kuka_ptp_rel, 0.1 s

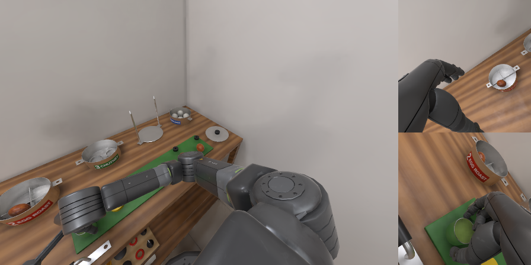R joints 57 11 -71 110 27 -90 54, 410 83 34, 0 0 -100, 88 47 0, 36, tips 15 12 124, 15 82 125, 7 44 74, -10 40 66, -21 39 60. L joints 111 46 -53 98 79 -114 45, 455 252 433, 0 -1 -100, -100 0 0, 96, tips 15 12 123, 21 -106 124, 4 -106 125, -13 -107 122, -28 -104 102. Torso joints 265. Base. Head -46 38. Camera 84 -60 544, 51 -57 -65, -72 -70 5

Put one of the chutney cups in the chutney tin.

R: PTP_REL {A1 -0.03, A2 0.32, A3 0.10, A4 0.43, A5 0.10, A6 -0.13, A7 0.00}
R: GRIP(36.1)
